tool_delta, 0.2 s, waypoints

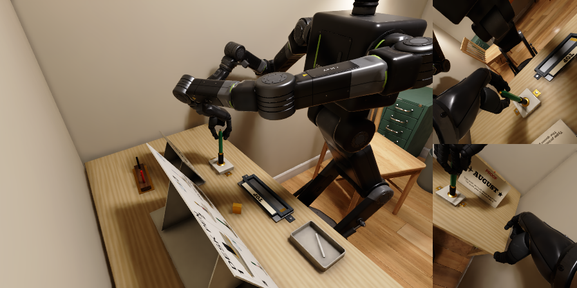R -10 461 1011, 0 100 0, -86 0 -52, 42, tips 15 8 124, 15 85 126, 6 44 74, -10 40 66, -22 39 60. L 2 487 754, 1 100 1, -95 1 -31, 9, tips 10 -34 124, 23 -62 126, 6 -52 123, -10 -43 56, -22 -42 51. Base. Camera 633, -2 57 82, 100 3 0

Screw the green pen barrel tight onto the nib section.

R501500500500500500501t500500500i500500500m500500500r500500500l500500499 L502502500499501499525t505510501i500492499m500481502r500502506l501502506 B500500499
